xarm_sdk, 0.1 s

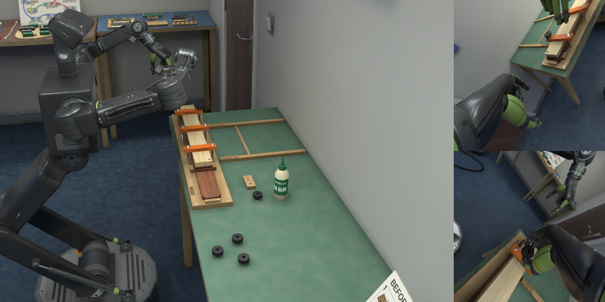R 415 142 150, 12 3 -99, -27 96 -1, 23, tips 15 29 124, 24 68 125, 6 67 125, -10 43 56, -22 42 51. L 371 439 150, 1 0 -100, -84 55 0, 49, tips 15 -3 125, 15 -90 126, 6 -44 74, -10 -40 66, -21 -39 60. Base. Camera 235 -1685 916, 17 86 -48, 98 -20 0
right.set_servo_cartesian([414.9, 141.5, 150.3, -179.6, 7.2, -164.4])
right.set_gripper_position(205)
right.move_thumb(15.4, 29.0, 123.6)
right.move_index(23.6, 67.8, 124.7)
right.move_middle(5.6, 66.7, 124.6)
right.move_ring(-10.3, 43.2, 56.0)
right.move_little(-21.9, 41.7, 51.2)
left.set_servo_cartesian([371.3, 439.0, 150.4, -179.8, 0.3, -123.0])
left.set_gripper_position(435)
left.move_thumb(15.1, -2.9, 124.5)
left.move_index(15.4, -90.3, 125.7)
left.move_middle(6.3, -43.6, 74.1)
left.move_ring(-10.1, -40.0, 65.7)
left.move_little(-21.0, -38.8, 59.6)
base.move(0.0, 0.0, 0.0)

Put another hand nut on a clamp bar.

right.set_servo_cartesian([406.3, 157.6, 142.2, -179.9, 7.6, -161.5])
right.set_gripper_position(78)
right.move_thumb(18.2, 53.8, 114.6)
right.move_index(21.8, 54.9, 120.8)
right.move_middle(5.5, 55.2, 120.4)
right.move_ring(-10.8, 43.6, 55.4)
right.move_little(-21.1, 40.8, 52.0)
left.set_servo_cartesian([371.3, 438.4, 150.6, -179.7, 0.4, -123.0])
left.set_gripper_position(431)
left.move_index(15.4, -90.1, 125.7)
left.move_middle(6.4, -43.4, 73.3)
left.move_ring(-10.2, -40.1, 65.8)
left.move_little(-20.7, -38.7, 59.6)
base.move(0.0, 0.1, 0.0)
